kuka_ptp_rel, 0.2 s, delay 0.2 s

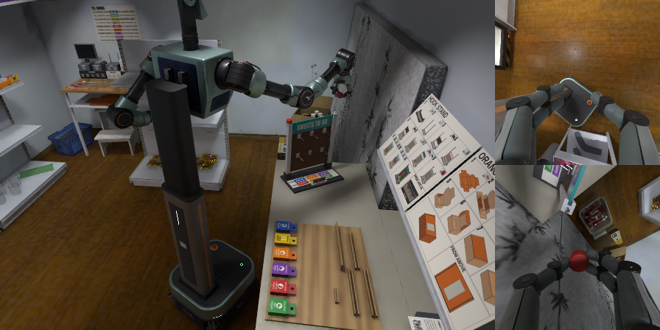R joints 56 21 59 25 -96 -97, 714 -390 1252, 38 14 -91, 0 99 15, 20, tips 0 -18 145, 12 19 147, -12 17 146. L joints -55 10 133 0 -98 -142, 53 292 972, -34 14 -93, 82 52 -22, 39, tips 0 29 146, 12 -28 146, -12 -28 147. Torso joints 943. Base. Camera -857 -1015 1878, 65 53 -55, 62 -79 -3

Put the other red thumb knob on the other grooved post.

R: PTP_REL {A1 4.05, A2 -1.92, A3 -8.36, A4 -5.46, A5 -1.02, A6 -16.73}
R: GRIP(4.7)
L: GRIP(39.6)
